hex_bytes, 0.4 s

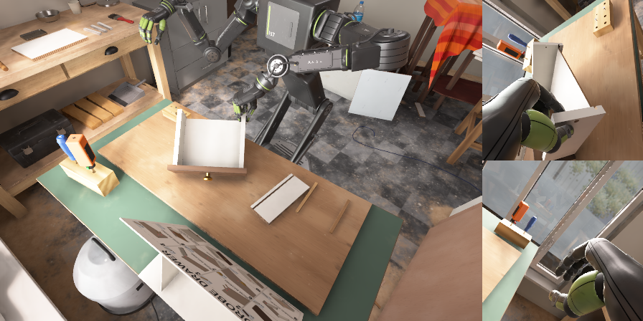R -366 494 1122, -27 87 -41, -48 -50 -72, 22, tips 15 28 124, 21 65 125, 4 66 125, -13 65 122, -28 68 110. L 18 596 738, -1 98 -18, 100 0 -5, 1, tips 15 -36 123, 16 -59 125, 6 -45 63, -10 -43 56, -22 -42 51. Base. Camera 1594, 1 74 67, 100 -1 0

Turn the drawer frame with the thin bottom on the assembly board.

802802807800800800C478008008008008008008008008008008008008008008009A080291180C5AA7FDFFF800800800800800800800800800800800800800800800800800800
